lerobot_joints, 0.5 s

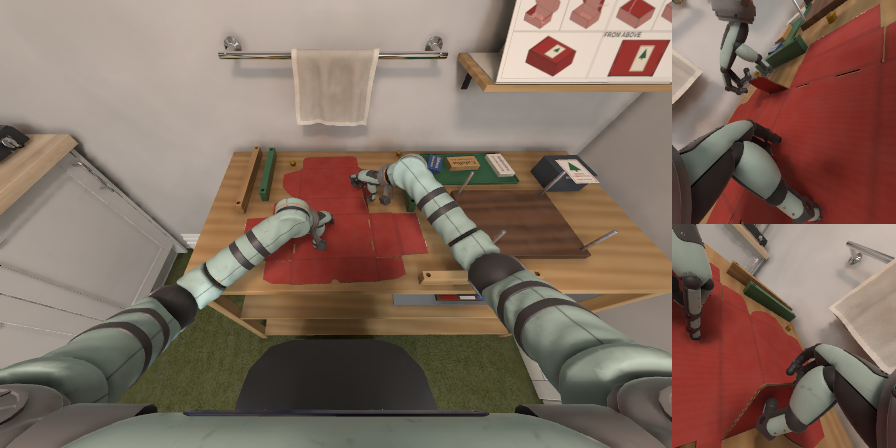R joints 46 20 -24 70 69 -65 -5, 607 -79 54, 12 12 -99, 67 72 17, 26, tips 18 13 91, 13 66 91, 5 37 62. L joints 35 22 -42 97 47 -82 47, 479 38 10, -1 1 -100, -86 51 1, 61, tips 15 10 102, 13 -90 103, 5 -37 63. Torso joints 285. Base. Head 0 50. Camera 109 1 583, 58 0 -82, 0 -100 0
{"right_j1.pos": 45.9, "right_j2.pos": 20.1, "right_j3.pos": -24.1, "right_j4.pos": 69.9, "right_j5.pos": 69.1, "right_j6.pos": -65.2, "right_j7.pos": -5.5, "right_grip.pos": 32, "right_thumb_x.pos": 17.7, "right_thumb_y.pos": 12.9, "right_thumb_z.pos": 90.5, "right_index_x.pos": 13.3, "right_index_y.pos": 66.0, "right_index_z.pos": 90.9, "right_middle_x.pos": 4.9, "right_middle_y.pos": 36.9, "right_middle_z.pos": 62.1, "left_j1.pos": 35.3, "left_j2.pos": 21.7, "left_j3.pos": -41.6, "left_j4.pos": 97.1, "left_j5.pos": 46.7, "left_j6.pos": -81.9, "left_j7.pos": 46.6, "left_grip.pos": 75, "left_thumb_x.pos": 14.6, "left_thumb_y.pos": 9.7, "left_thumb_z.pos": 102.1, "left_index_x.pos": 13.3, "left_index_y.pos": -90.4, "left_index_z.pos": 103.3, "left_middle_x.pos": 4.9, "left_middle_y.pos": -36.8, "left_middle_z.pos": 62.6, "t1.pos": 285.0, "forward.pos": 0.0, "left.pos": 0.0, "turn_left.pos": 0.0, "pan.pos": 0.1, "tilt.pos": 50.0}

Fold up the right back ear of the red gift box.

{"right_j1.pos": 46.9, "right_j2.pos": 15.1, "right_j3.pos": -26.3, "right_j4.pos": 63.9, "right_j5.pos": 64.3, "right_j6.pos": -59.4, "right_j7.pos": -7.1, "right_grip.pos": 34, "right_thumb_x.pos": 12.5, "right_thumb_y.pos": 11.3, "right_thumb_z.pos": 90.7, "right_index_x.pos": 13.2, "right_index_y.pos": 65.8, "right_index_z.pos": 91.0, "right_middle_x.pos": 4.9, "right_middle_y.pos": 36.0, "right_middle_z.pos": 62.6, "left_j1.pos": 35.0, "left_j2.pos": 21.5, "left_j3.pos": -42.0, "left_j4.pos": 96.1, "left_j5.pos": 46.0, "left_j6.pos": -80.5, "left_j7.pos": 45.9, "left_grip.pos": 71, "left_thumb_x.pos": 15.6, "left_thumb_y.pos": 5.7, "left_thumb_z.pos": 103.1, "left_index_x.pos": 16.3, "left_index_y.pos": -94.4, "left_index_z.pos": 101.3, "left_middle_x.pos": 4.9, "left_middle_y.pos": -36.8, "left_middle_z.pos": 62.5, "t1.pos": 284.5, "forward.pos": 0.0, "left.pos": -0.2, "turn_left.pos": 0.0, "pan.pos": 0.1, "tilt.pos": 50.0}
